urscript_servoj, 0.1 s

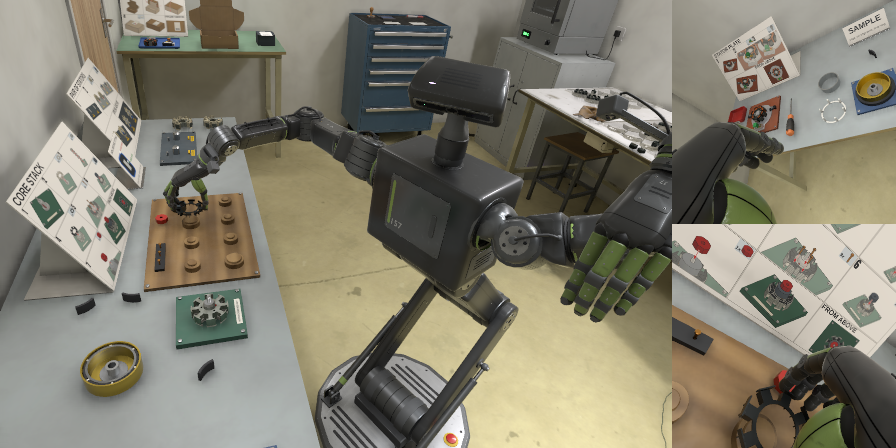R joints 113 105 -111 110 59 -66 45, 375 -567 69, 2 -1 -100, 83 -56 2, 71, tips 15 3 125, 21 89 126, 4 89 125, -13 84 122, -27 86 109. L joints 30 124 17 97 124 -93 15, 280 402 439, 0 0 -100, -100 0 0, 96, tips 15 12 123, 21 -106 124, 4 -106 125, -13 -107 122, -28 -104 102. Torso joints 346. Base. Camera 804 495 774, -57 -60 -56, -76 65 7
servoj([1.9802, 1.8277, -1.9299, 1.9222, 1.0335, -1.1447, 0.7860]) # right
rq_move(67) # right
set_thumb([0.015, 0.003, 0.125]) # right
set_index([0.021, 0.089, 0.126]) # right
set_middle([0.004, 0.089, 0.125]) # right
set_ring([-0.013, 0.084, 0.122]) # right
set_little([-0.027, 0.086, 0.109]) # right
servoj([0.5317, 2.1606, 0.2892, 1.7010, 2.1712, -1.6241, 0.2693]) # left
rq_move(0) # left
set_thumb([0.015, 0.012, 0.123]) # left
set_index([0.021, -0.106, 0.124]) # left
set_middle([0.004, -0.106, 0.125]) # left
set_ring([-0.013, -0.107, 0.122]) # left
set_little([-0.028, -0.104, 0.102]) # left
set_torso([0.346])
set_base([0.000, 0.000, 0.0000])

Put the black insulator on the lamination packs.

servoj([1.9850, 1.7704, -1.8718, 1.9863, 1.0552, -1.2469, 0.8583]) # right
rq_move(107) # right
set_thumb([0.015, 0.015, 0.125]) # right
set_index([0.021, 0.082, 0.126]) # right
set_middle([0.004, 0.084, 0.125]) # right
set_base([0.000, 0.000, 0.0002])
